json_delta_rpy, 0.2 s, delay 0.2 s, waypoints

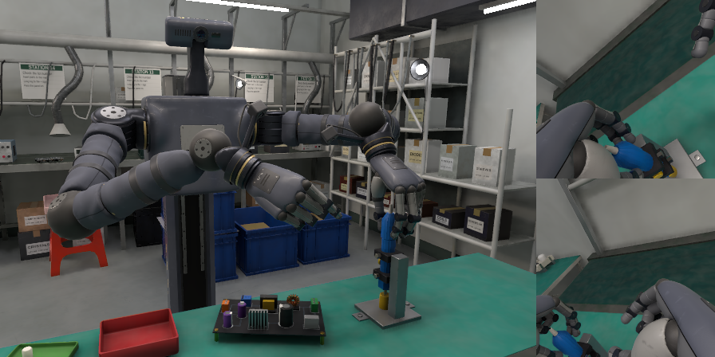R 624 84 219, 0 83 -56, 100 -1 0, 18, tips 15 24 125, 15 70 125, 6 44 74, -10 40 66, -22 39 60. L 620 226 169, -1 0 -100, -100 0 1, 29, tips 15 -23 125, 24 -67 126, 6 -67 126, -10 -40 66, -21 -39 60. Base. Camera 1148 -252 381, -90 39 -18, 40 92 0

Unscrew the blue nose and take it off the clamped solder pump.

{"right": {"position": {"x": -1.2, "y": -0.4, "z": 1.2}, "rotation": {"roll": 0.1, "pitch": 0.0, "yaw": -0.1}, "thumb": {"thumb_x": 0.1, "thumb_y": -0.5, "thumb_z": 0.2}, "index": {"index_x": -0.2, "index_y": 1.0, "index_z": 0.0}, "middle": {"middle_x": -0.1, "middle_y": -0.3, "middle_z": 0.6}, "ring": {"ring_x": 0.0, "ring_y": 0.0, "ring_z": 0.1}, "little": {"little_x": 0.2, "little_y": 0.0, "little_z": 0.1}}, "left": {"position": {"x": -1.0, "y": -0.5, "z": 2.0}, "rotation": {"roll": 0.0, "pitch": -0.2, "yaw": 0.0}, "grip": 0.23, "thumb": {"thumb_x": 0.5, "thumb_y": -6.0, "thumb_z": -1.4}, "index": {"index_x": 0.0, "index_y": 6.1, "index_z": 0.0}, "middle": {"middle_x": 0.0, "middle_y": 6.6, "middle_z": -1.3}, "ring": {"ring_x": -0.1, "ring_y": 0.0, "ring_z": 0.1}, "little": {"little_x": 0.3, "little_y": 0.0, "little_z": 0.1}}, "base": {"forward": -0.1, "left": 0.0, "turn_left": 0.0}}
